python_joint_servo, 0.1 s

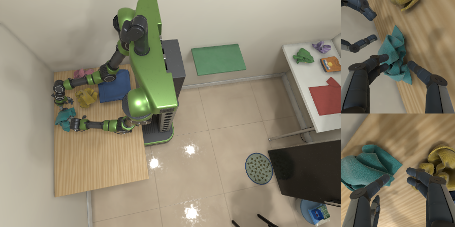R joints -7 26 65 31 -65 126, 662 -94 92, 0 0 -100, -58 -82 0, 36, tips 0 -27 146, 12 26 147, -12 26 147. L joints -12 14 74 6 -78 -33, 634 28 71, 56 -55 -62, -44 43 -78, 40, tips 0 29 146, 12 -28 147, -12 -28 147. Torso joints 728. Base. Camera 57 497 1524, -13 -27 -95, -98 17 9
right.servo_j([-0.129, 0.458, 1.128, 0.546, -1.131, 2.192])
right.gripper.move(0.036)
right.move_thumb(0.000, -0.027, 0.146)
right.move_index(0.012, 0.026, 0.147)
right.move_middle(-0.012, 0.026, 0.147)
left.servo_j([-0.214, 0.246, 1.293, 0.113, -1.366, -0.580])
left.gripper.move(0.040)
left.move_thumb(0.000, 0.029, 0.146)
left.move_index(0.012, -0.028, 0.147)
left.move_middle(-0.012, -0.028, 0.147)
torso.move(0.728)
base.move(0.000, 0.000, 0.000)

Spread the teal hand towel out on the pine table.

right.servo_j([-0.129, 0.458, 1.126, 0.546, -1.130, 2.192])
left.servo_j([-0.235, 0.293, 1.191, 0.112, -1.297, -0.567])
